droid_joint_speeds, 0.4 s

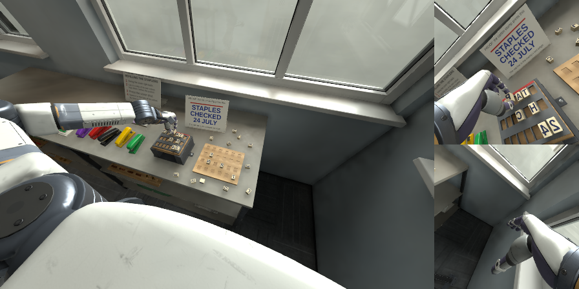R joints 16 141 -51 130 -40 8 159, 347 -471 304, 0 0 -100, 100 0 0, 96, tips 15 -12 123, 21 106 124, 4 106 125, -13 107 122, -28 104 102. L joints 82 82 -108 109 48 -38 54, 503 427 127, 0 0 -100, -100 -7 0, 8, tips 15 -32 125, 15 -65 126, 7 -44 66, -10 -41 59, -22 -41 53. Torso joints 752. Base. Head 22 53. Camera 119 28 675, 56 23 -80, 38 -93 0

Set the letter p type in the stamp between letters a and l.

[0.00, 0.00, 0.00, 0.00, 0.00, 0.00, 0.00, 0.00, 0.000, 0.000, 0.000, 0.000, 0.000, 0.000, 0.000, 0.000, 0.000, 0.000, 0.000, 0.000, 0.000, 0.000, 0.000, -0.08, -0.03, -0.01, -0.03, -0.12, 0.07, 0.14, 1.00, 0.000, 0.000, 0.000, 0.000, 0.000, 0.000, 0.000, 0.000, 0.000, 0.000, 0.000, 0.000, 0.000, 0.000, 0.000, 0.000, 0.000, 0.000, 0.000, 0.00, 0.00]
